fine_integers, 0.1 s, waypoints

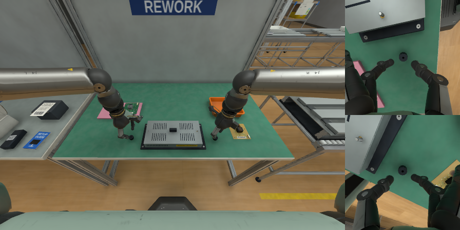R 467 -239 63, 0 0 -100, 64 -77 0, 37, tips 0 -28 145, 23 103 129, 0 26 147, -23 99 132. L 470 226 69, 0 -4 -100, -96 27 -1, 37, tips 0 28 145, 23 -103 129, 0 -26 147, -23 -103 129. Base. Head 0 48. Camera 134 0 580, 67 0 -75, 0 -100 0
46698,-23894,6285,29561,10593,-80,3684,0,-2837,14480,2303,10270,12884,0,2617,14678,-2303,9911,13226,47029,22564,6893,18877,-24779,543,3655,0,2807,14461,2303,-10280,12892,0,-2618,14704,-2303,-10251,12891,0,0,0,3,8381

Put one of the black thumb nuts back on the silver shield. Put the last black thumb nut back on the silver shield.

46662,-23884,6320,29601,10604,-34,3734,0,-2890,14509,2303,10292,12850,0,2653,14686,-2303,10311,12838,47037,23072,6488,18817,-24994,284,3604,0,2762,14551,2303,-10307,12859,0,-2584,14696,-2303,-10259,12881,-10,-77,-3,9,8382
